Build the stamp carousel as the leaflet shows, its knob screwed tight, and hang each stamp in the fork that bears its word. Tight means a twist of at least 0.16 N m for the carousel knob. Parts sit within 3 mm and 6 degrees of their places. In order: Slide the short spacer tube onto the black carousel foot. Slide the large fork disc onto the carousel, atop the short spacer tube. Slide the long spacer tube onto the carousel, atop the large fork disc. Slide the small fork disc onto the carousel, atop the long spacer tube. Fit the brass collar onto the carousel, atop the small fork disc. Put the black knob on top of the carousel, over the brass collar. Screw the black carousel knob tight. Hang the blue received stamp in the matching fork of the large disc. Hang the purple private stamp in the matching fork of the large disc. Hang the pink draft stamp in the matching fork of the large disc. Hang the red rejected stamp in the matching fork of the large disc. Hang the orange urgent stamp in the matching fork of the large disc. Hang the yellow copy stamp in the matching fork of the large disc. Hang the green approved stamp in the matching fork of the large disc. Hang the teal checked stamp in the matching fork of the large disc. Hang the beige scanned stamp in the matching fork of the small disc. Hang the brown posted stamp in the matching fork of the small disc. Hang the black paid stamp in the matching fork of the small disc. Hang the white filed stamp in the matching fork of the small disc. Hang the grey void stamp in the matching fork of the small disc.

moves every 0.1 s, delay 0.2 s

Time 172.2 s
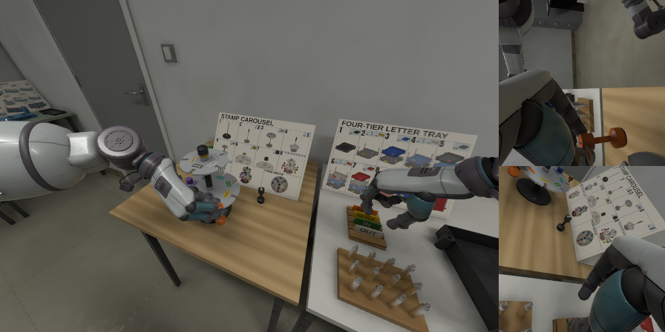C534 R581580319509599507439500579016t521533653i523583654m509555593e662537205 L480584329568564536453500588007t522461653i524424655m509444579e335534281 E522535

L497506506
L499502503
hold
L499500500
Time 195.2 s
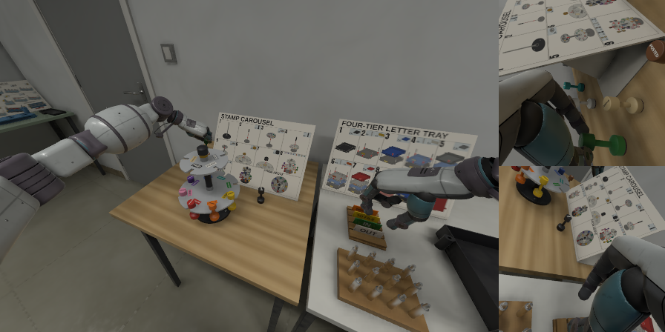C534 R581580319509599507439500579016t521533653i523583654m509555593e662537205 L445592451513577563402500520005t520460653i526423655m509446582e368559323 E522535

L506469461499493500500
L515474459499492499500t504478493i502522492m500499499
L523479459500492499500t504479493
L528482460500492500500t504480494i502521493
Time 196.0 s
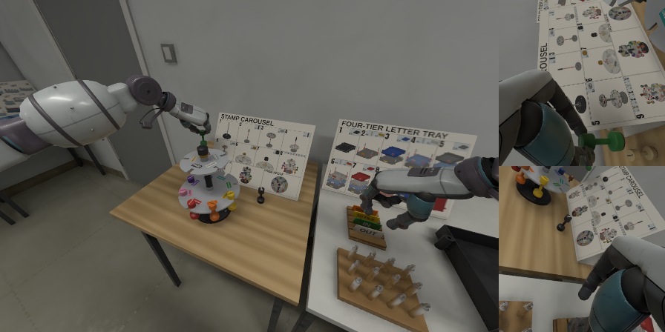C534 R581580319509599507439500579016t521533653i523583654m509555593e662537206 L453567419498576565400500498007t522461653i524423655m509444578e351546307 E522535

L539486470500497500500
L541486471499498500500i503518494
L543490472499498500500t503480494i503520493
L543494472500497500500t503479493i503521492
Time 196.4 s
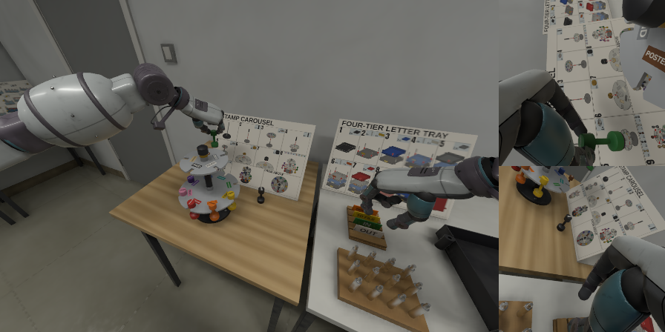C534 R581580319509599507439500579016t521533653i523583654m509555593e662537206 L469560404495576565400500492007t522461653i524423655m509444578e354545310 E522535

L542501471500494500500e527505525
L540509471500491500500e528507525
L535522471500487500500t504477493i504522492e530512524
L528532473500484500500t504476492i504524491e531517522
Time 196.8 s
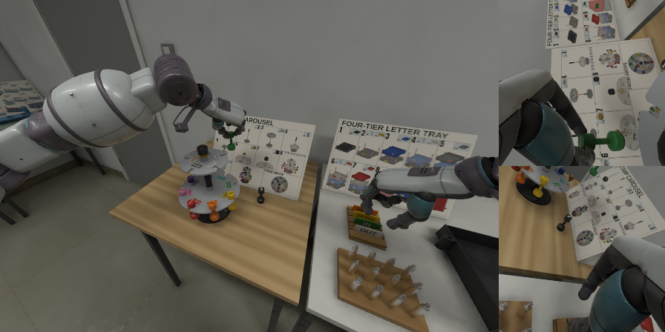C534 R581580319509599507439500579016t521533653i523583654m509555593e662537206 L488558391491577564401500486007t522461653i524423655m509444578e364547321 E522535

L519538475500483500500e530520518
L513540477500483501500e526522515
L507539480500484501500t503476492e525521512
L502536483500485501500e519520508
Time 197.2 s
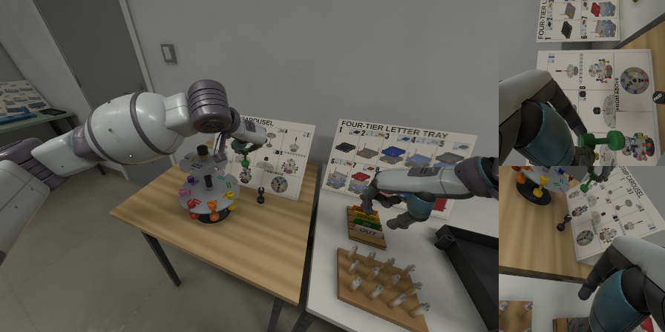C534 R581580319509599507439500579016t521533653i523583654m509555593e662537206 L499570379477577560407500464007t522461653i524424655m509444578e376554330 E522535

L497530486500488501500e512516504
L494522489500491500500e506511500
L493514492500495500500
L495506496500498501500
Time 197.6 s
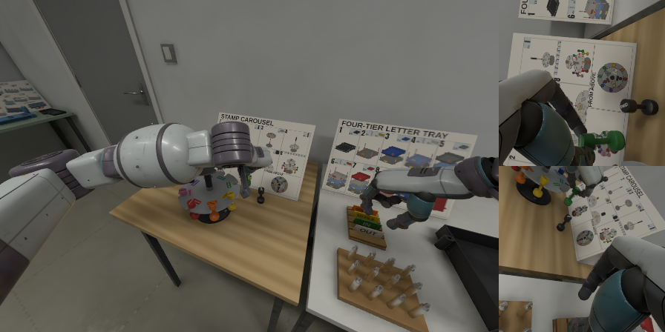C534 R581580319509599507439500579016t521533653i523583654m509555593e662537205 L500585371465577553417500445007t522461653i524423655m509444578e384562334 E522535

L497503499500499501500
L499501500
L500500500
hold
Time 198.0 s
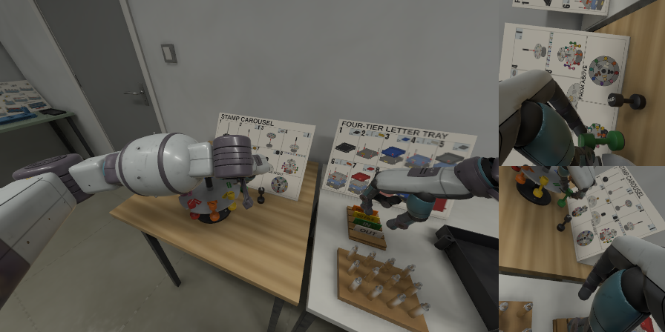C534 R581580319509599507439500579016t521533653i523583654m509555593e662537206 L498589369462577552420500440007t522461653i524423655m509444578e384565333 E522535

L499500500
L496500499
L492500498
L489500497
L487501496500500499500
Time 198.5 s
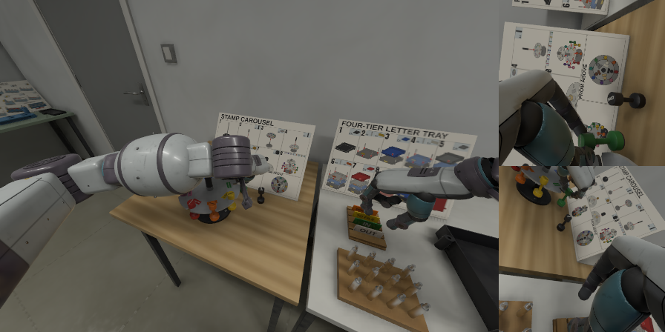C534 R581580319509599507439500579016t521533653i523583654m509555593e662537205 L497589369462577552420500440007t522461653i524423655m509444578e383564332 E522535

L487501497
L488500498
L490501501
L493502503
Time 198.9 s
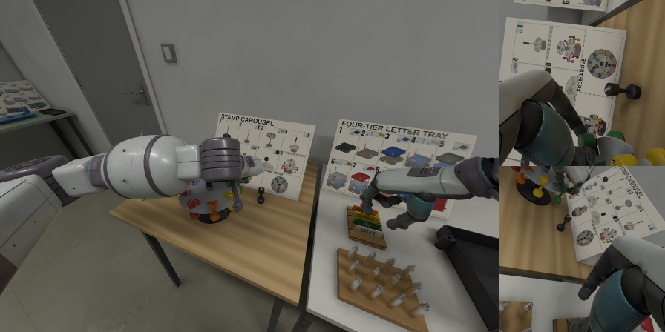C534 R581580319509599507439500579016t521533653i523583654m509555593e662537205 L492590368462577552420501440007t522461653i524424655m509444578e378563329 E522535

L496502504
L498502503t502482494i503518494
Lt501494498i501506498
Lt500501500i500499500
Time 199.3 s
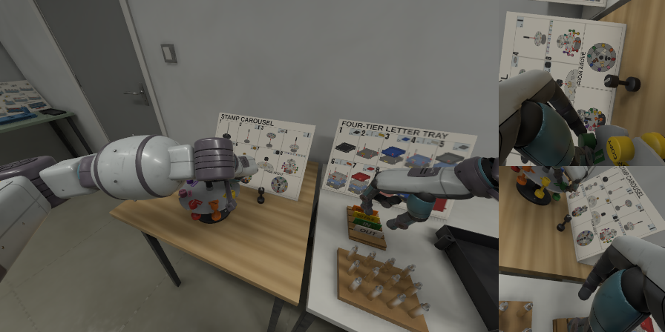C534 R581580319509599507439500579016t521533653i523583654m509555593e662537205 L489590368462577552420501440007t522461653i524424655m509444578e374562327 E522535

hold
hold
Lt500501500i500499500
Lt500503500i499498500
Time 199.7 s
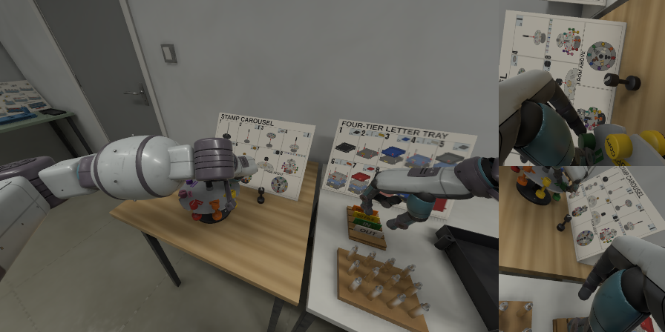C534 R581580319509599507439500579016t521533653i523583654m509555593e662537206 L489591369462577552420501440010t522463653i523421655m509444578e374562326 E522535

Lt500504500i499496500
Lm500500502
Lm500501507
Lm500502509
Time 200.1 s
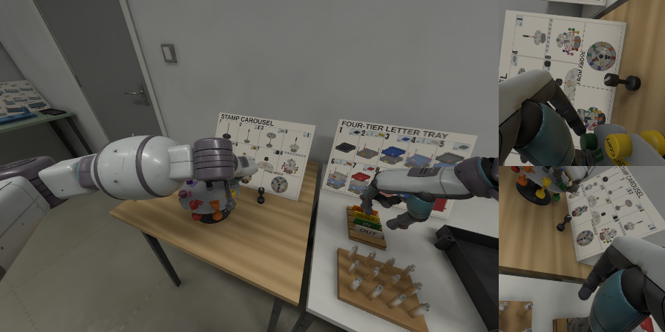C534 R581580319509599507439500579016t521533653i523583654m509555593e662537205 L489591369462577552420501440014t522465653i523419655m509444578e374562326 E522535

Lm500501508
Lm500499505
Lm500499504
hold
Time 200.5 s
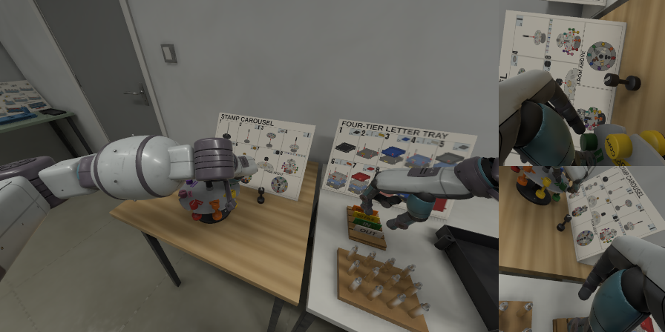C534 R581580319509599507439500579016t521533653i523583654m509555593e662537205 L489591369462577552420501440015t522467653i523417655m509446587e374562326 E522535

Lm500500502
L502497498m500500502
L505493495
L512489489500500497500
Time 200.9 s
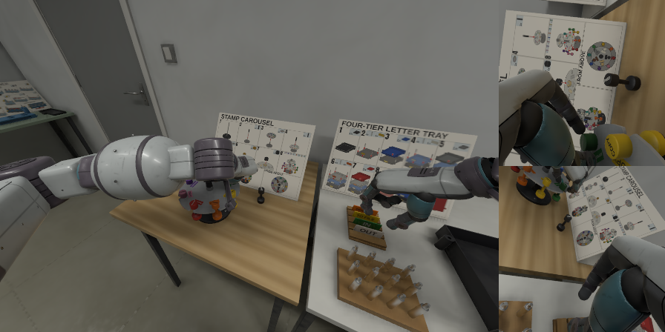C534 R581580319509599507439500579016t521533653i523583654m509555593e662537205 L489590369462577552420501440016t522467653i523417655m509445591e374562326 E522535

L519486485500499494500e514499511
L525487483499499489500
L529490483497500486500
L522492483493500486500
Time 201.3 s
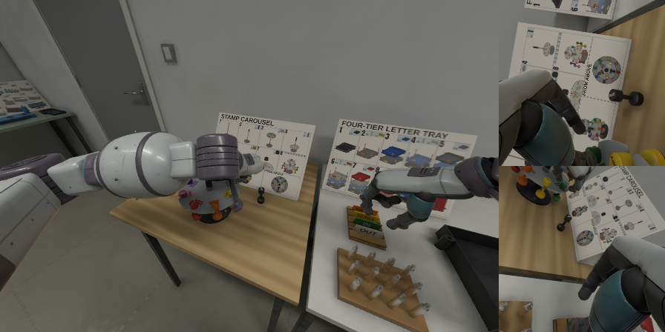C534 R581580319509599507439500579016t521533653i523583654m509555593e662537206 L495585364467579551420506440016t522467653i523417655m509445592e378562329 E522535

L513491485489500488500
L503490488486499492500
L497490491484499496500
L502493491485498498500
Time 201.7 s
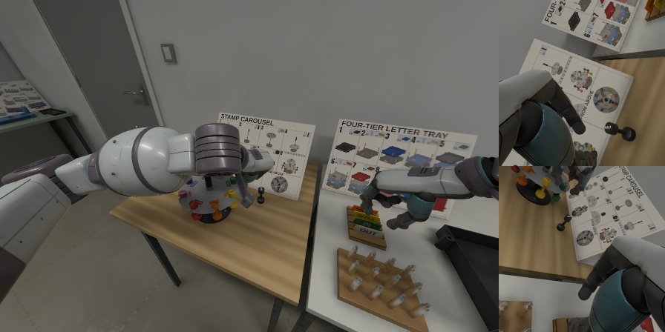C534 R581580319509599507439500579016t521533653i523583654m509555593e662537205 L504582356483590541423513438016t522467653i523417655m509445592e381564331 E522535

L509497490487497498500
L510500492490496499500
L507500494493497499500
L503499497496499499500
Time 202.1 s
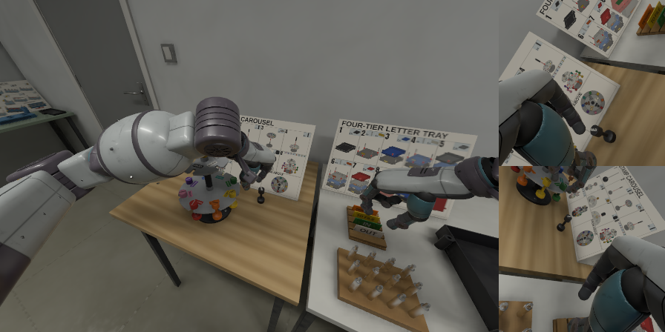C534 R581580319509599507439500579016t521533653i523583654m509555593e662537205 L506580351486597520425503434016t522467653i523417655m509445592e383563333 E522535

hold
L500500500
hold
hold
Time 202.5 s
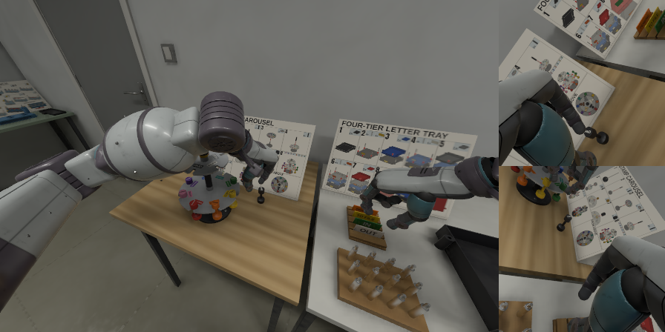C534 R581580319509599507439500579016t521533653i523583654m509555593e662537206 L507580349486598515426500432016t522467653i523417655m509445592e386564334 E522535

hold
R500498500 L500498500
R500493500e499506502 L500493500e503501499
R500486500e498509503 L500486500e506501498
R500481500e497505503 L500480500e507498497
R500476500e497500504 L500476499e508493498
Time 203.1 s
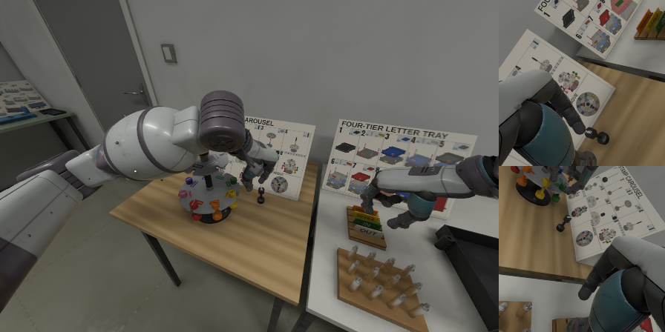C534 R581579319509599507439500579016t521533653i523583654m509555593e662538206 L507579350486598515426500432016t522467653i523417655m509445592e387565334 E522535

R499474500e497496504 L500475499e508490499
R500478500e497495503 L500478500e506489499
R501480501e497493502 L500480501501500500500e505488498
R500480501e497492502 L500480501e504487498
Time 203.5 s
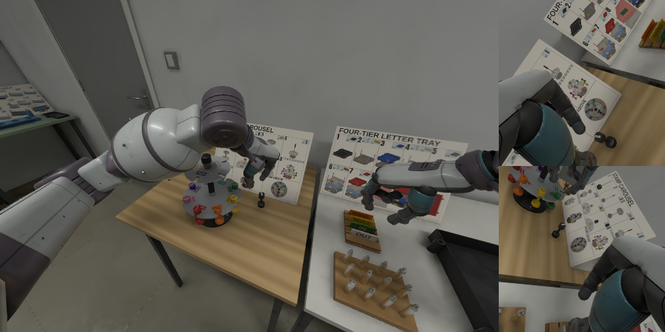C534 R582577321508599507439499579016t521533653i523583654m509555593e662547209 L508578351487598515426500432016t522467653i523417655m509445592e391571336 E522535

R499481500e497491502 L500481500e504487498
R499481500e497491501 L500481500e504487498
R500481500e497490501 L500481500e504486498
R500481500e497490501 L500481500e504486498
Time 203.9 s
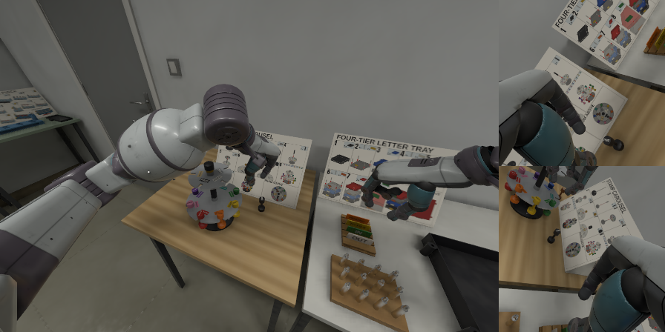C534 R582577323508599507439499579016t521533653i523583654m509555593e661552212 L509577353487598516426501432016t522467653i523417655m509445592e393574336 E522535

R500482500e497491501 L500481500e503486497
R500481500e496491502 L500480500e504486497
R500480500e496492502 L500480500e505486497
R500482500e495493502 L500483500e504488496
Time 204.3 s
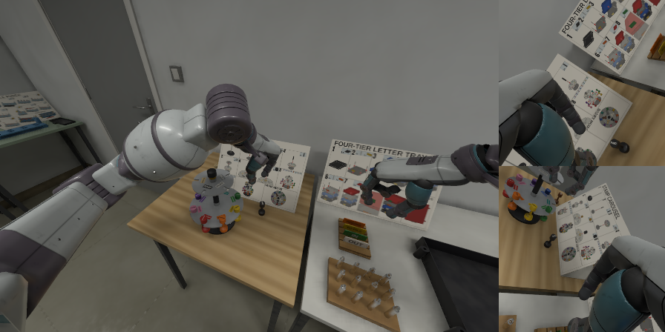C534 R583577325508599507439499579016t521533653i523583654m509555593e661557215 L510577355487598516426501432016t522467653i523417655m509445592e395576337 E522535

R500487500e495495501 L500487500e503490494
Re495501501 L500494500e502496494
R500500500 L500500500499500501500e503501497
Re498505502 Le503503499
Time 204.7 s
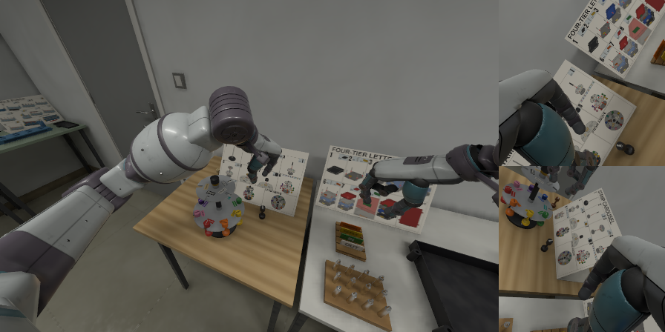C534 R584579327508599507439499579016t521533653i523583654m509555593e660563218 L511579358487598516426501432016t522467653i523417655m509445592e397581338 E522535

L501499500500500500500
L500499500
hold
B503501500
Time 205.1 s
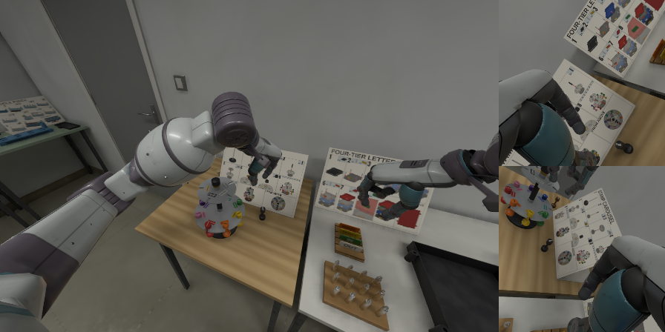C534 R585581328508599507439499579016t521533653i523583654m509555593e659567218 L511582358486598515426500432016t522467653i523417655m509445592e399583337 E522535

B512504499
B526508499
R500502505499500500500 B540512498
B550516498
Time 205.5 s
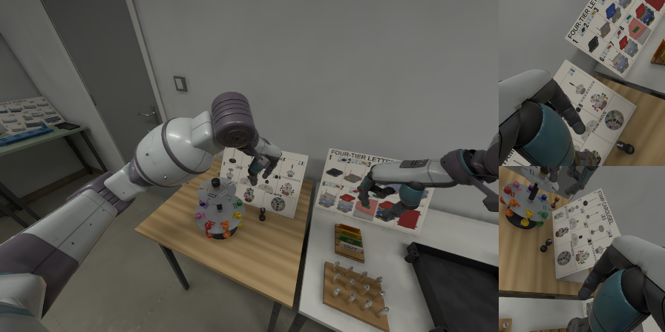C533 R585581328509599508439499579016t521533653i523583654m509555593e659567220 L511581359486598516426500432016t522467653i523417655m509445592e399584339 E522535

B555518498
B555518498
B551516498
B544514498
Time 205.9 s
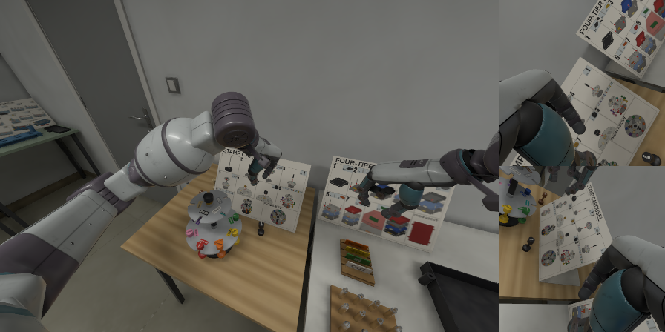C534 R584581328508599507439500579016t521533653i523583654m509555593e659567218 L511582358486598515426500432016t522467653i523417655m509445592e398583337 E522535

R501499497 B533510498
B519506499
hold
hold
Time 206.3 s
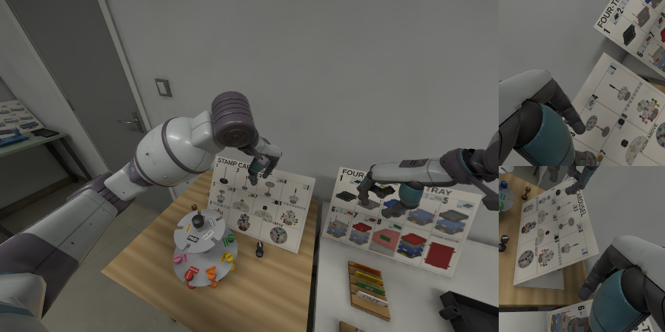C534 R585582328509599506439500579016t521533653i523583654m509555593e659567218 L511582358486598515426500432016t522467653i523417655m509445592e398583336 E522535

hold
hold
hold
hold
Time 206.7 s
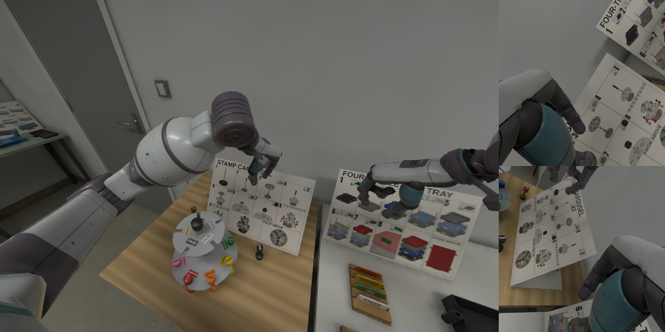C534 R585581328509599507439500579016t521533653i523583654m509555593e659567220 L511581359486598515426500432016t522467653i523417655m509445592e399583339 E522535

hold
hold
hold
hold
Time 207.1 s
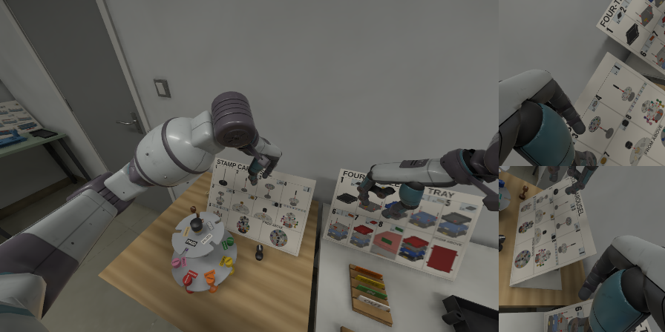C534 R585581328509599507439500579016t521533653i523583654m509555593e659567218 L511582358486598515426500432016t522467653i523417655m509445592e398583337 E522535

E505506
E525526
E553554
E575576
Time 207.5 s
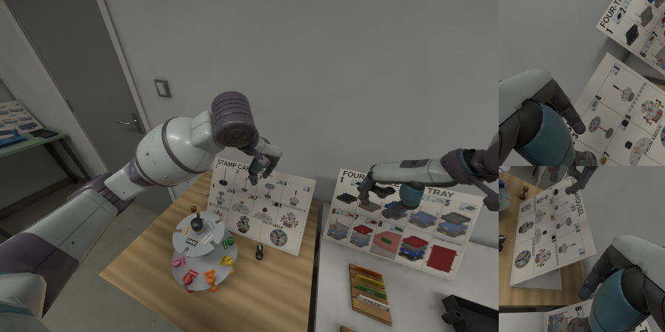C534 R585581328509599507439500579016t521533653i523583654m509555593e659567218 L511581358486598515426500433016t522467653i523417655m509445592e399583338 E523535

E577579
E557559
hold
hold
